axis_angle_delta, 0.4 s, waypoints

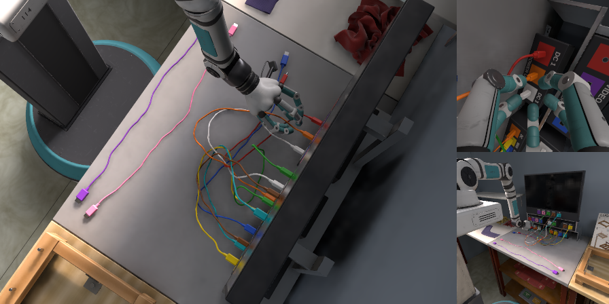R 706 149 67, 86 -1 -51, 41 -59 70, 35, tips 0 -28 147, 25 -8 146, 14 20 147, -14 20 147, -24 -8 146. Base. Camera 748 -244 1274, -11 19 -98, 85 53 1

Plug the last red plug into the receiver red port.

position: -2.8 0.6 7.5; rotation: -0.04 0.84 0.54 8.2; gripper: 3.5; thumb: 0.0 0.3 0.0; index: 0.0 0.0 0.0; middle: 0.0 0.0 0.0; ring: 0.0 0.0 0.0; little: 0.0 0.0 0.0
base: 0.0 0.0 0.0
